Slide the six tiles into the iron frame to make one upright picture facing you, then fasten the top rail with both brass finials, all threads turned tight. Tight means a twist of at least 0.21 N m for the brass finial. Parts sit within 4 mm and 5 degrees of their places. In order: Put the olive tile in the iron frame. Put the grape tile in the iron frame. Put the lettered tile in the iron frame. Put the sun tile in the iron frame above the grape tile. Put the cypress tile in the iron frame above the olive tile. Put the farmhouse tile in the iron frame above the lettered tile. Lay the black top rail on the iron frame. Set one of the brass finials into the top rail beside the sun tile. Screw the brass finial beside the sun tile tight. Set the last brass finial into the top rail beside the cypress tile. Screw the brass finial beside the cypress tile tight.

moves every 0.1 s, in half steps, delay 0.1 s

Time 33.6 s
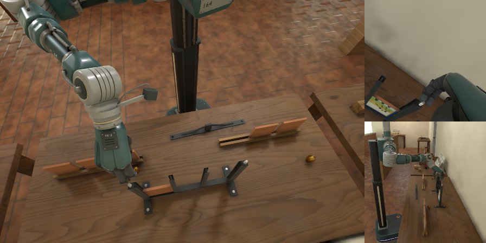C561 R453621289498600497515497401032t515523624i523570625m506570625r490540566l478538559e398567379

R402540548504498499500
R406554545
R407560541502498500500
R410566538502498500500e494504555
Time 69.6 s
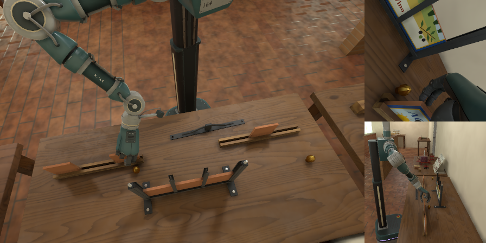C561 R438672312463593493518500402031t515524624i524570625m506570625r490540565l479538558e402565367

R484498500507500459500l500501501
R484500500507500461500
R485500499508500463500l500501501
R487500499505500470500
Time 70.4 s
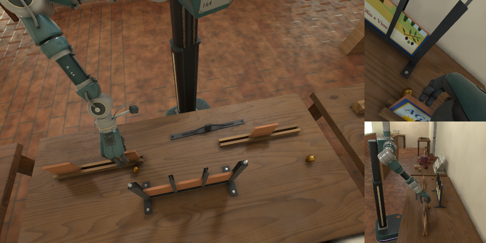C561 R435672312500600500518500402031t515524624i524570625m506570625r490540566l479539559e398561378

hold
hold
hold
Rt500503500i500497500m500497500
Rt500505500i500495500m500495500
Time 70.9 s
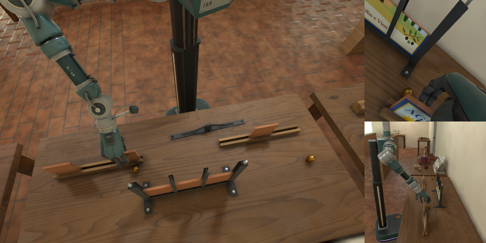C561 R435672311500600500518500402031t515524624i524570625m506570625r490540566l479539559e398561378

Ri500495500m500495500
Rt500504500i500495500m500495500
Rt500504500i500495500m500495500
Rt500504500i500495500m500495500
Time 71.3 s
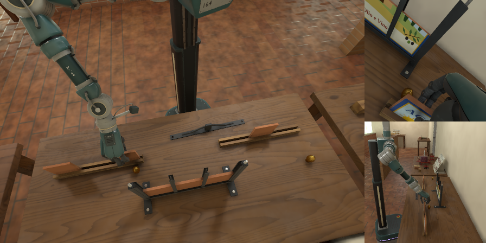C561 R435672311500600500518500402018t515530624i524563625m506563625r490540566l479539559e398561378

Rt500504500i500494500m500495500
Rt500504500i499494500m500495500
Rt500504500i499494500m500495500
Rt500504500i500494500m500495500
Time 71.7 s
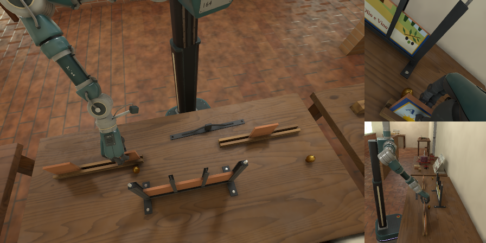C561 R435672311500600500518500402008t515534624i524557626m506557626r490540566l479539559e398561378

Rt499500500i500499500m500494500
Rt500504499i499497499m500498499
Rt501512496i498495497m500497497r500500498l500500499
Rt502519494i498492497m500495496r500500497l500500497
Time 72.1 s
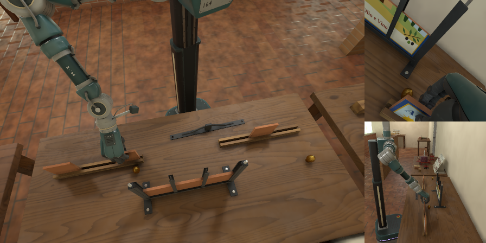C561 R435672311500600500518500402006t515533625i524554626m506554626r490540566l479539559e398561378

R500496502t502519493i498491496m499493496l501500497
R500480502m499492496r500500497
R502460501i498490496r500500497l501501498
R502440500t502517494l500500498
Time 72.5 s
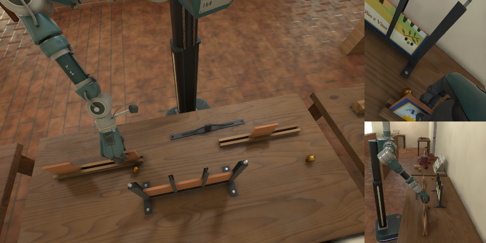C561 R435670311500600500518500402004t515536624i523555626m506555625r491540562l479539556e398560379

R502426501r500500497l500500498
R500406502l500500498
R502392501r500501497l500501498
R510384500
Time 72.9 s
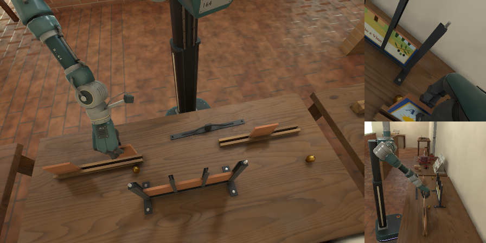C561 R434654312500600500518500402004t515536624i523555626m506555625r491540559l479540553e397551384

R522386497
R544394494r499501499l500501499
R565408489
R587430486498500500500
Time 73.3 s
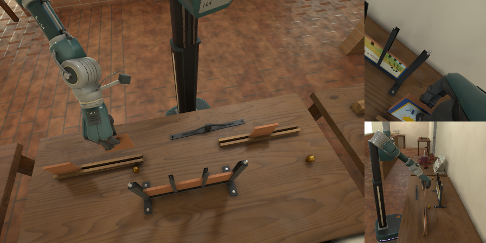C561 R442630310500600500518500402004t515536624i523555626m506555625r490541557l478541552e401532389

R601448484r500501499l500501499
R611460484
R613464482
R613466482498500500500
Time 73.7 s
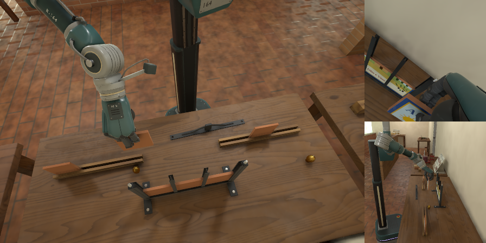C561 R460622307499600499518500402004t515536624i523554626m506555625r490542556l478542551e401535384

R613466484
R613466484498500500500
R613466484
R613466484499500502500
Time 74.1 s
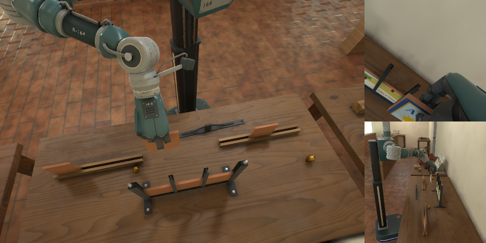C561 R483615303499600499518499402004t515536624i523555626m506555625r490542556l478542551e403554367

R611466484
R613466484
R611466484498500500500e615574413
R602472486
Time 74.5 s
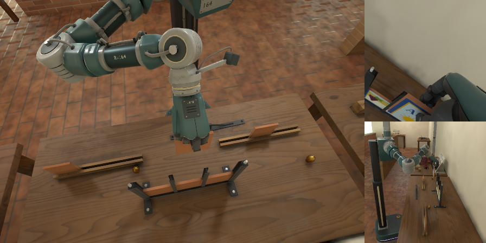C561 R508608299498600498518499402004t515536624i523554626m506555625r490542556l478542551e427586341

R587480484497500503500
R566498476
R551512465
R532524460
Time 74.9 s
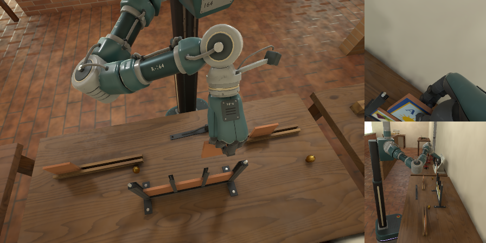C561 R521607294497600497518498402004t515536624i523554626m506555625r490542556l478542551e441590334

R518526465
R506518480
R503506495
hold
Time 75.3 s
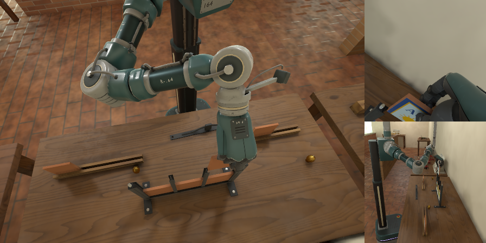C561 R524611288497600497518498402004t515536624i523554626m506555625r490542556l478542551e445592332

hold
R501498504
hold
R499502504500500498500
R501506504
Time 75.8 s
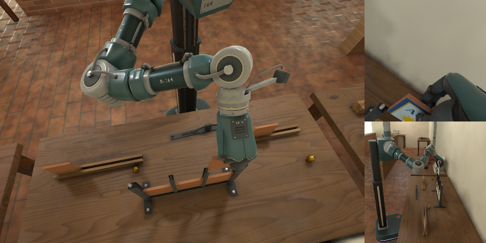C561 R524611288497600497518498402004t515536624i523555626m506555625r490542556l478542551e445592333

R501510504500500498500
R501510504500500498500
R499510504
R499510504500502498500
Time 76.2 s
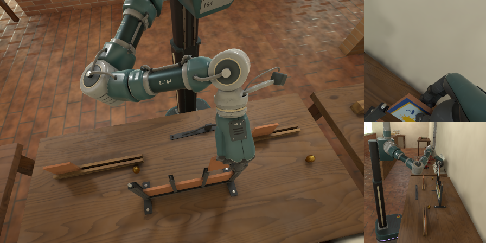C561 R525613288499600497518497402004t515536624i523555626m506555625r490542556l478542551e444593333

R501510504
R503510503500500500500
R503510503
hold
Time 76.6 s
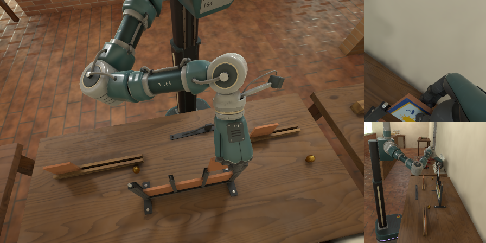C561 R524616288499600497518497402004t515536624i523554626m506555625r490542556l478542551e444594334

hold
hold
R500516502
R500538502
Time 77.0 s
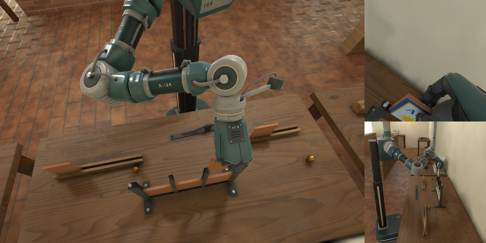C561 R525617288499600497518497402004t515536624i523554626m506555625r490542556l478542551e443595334

R499558502
R499564504
R501568504e489516513
R501566504
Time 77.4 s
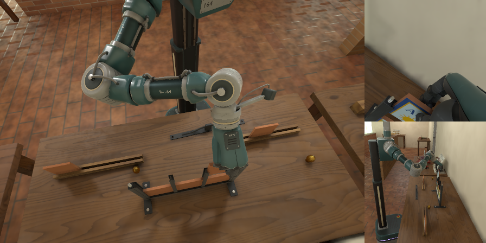C561 R524629288499600497518497402004t515536624i523554626m506555625r490542556l478542551e441599337

R501548504
R501528504
R501516504
R501514504
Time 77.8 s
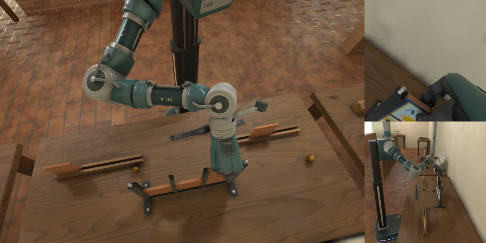C561 R524638288499600497518497402004t515536624i523555626m506555625r490542556l478542551e441601339

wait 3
Rt501513496i499493498m500494498r500501500
R501498504t500504499i500498499m500498499
Rt500499500i500501500m500501500r500499500
R500492502t500499500r500499500
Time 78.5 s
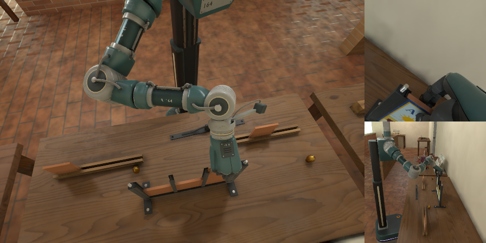C561 R524639288499600497518497402005t515535624i524555626m506555626r490543556l478542551e441601339

R500468502t500498500i499502500m500502500
R503440503t500498500i500502500m500502500
R511414514t500495500i500507500m500506500r500500501l500499501
R525406527502500500500t500490500i500512500m500511500r500498503l500500503
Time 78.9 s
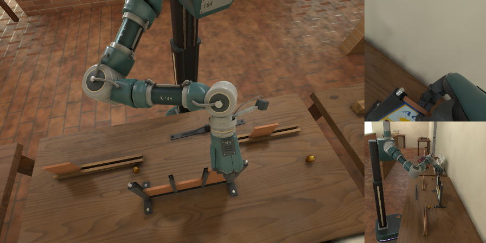C561 R524632288499600497518497402010t515533624i523558626m506558626r490542556l478542551e442599337

R549430550i500511500m500511500r500499506l500499504
R570468572t500495500r500499504l501498506e564508477
R584500587e576522482
R585512589r500500502l500500502e582528489
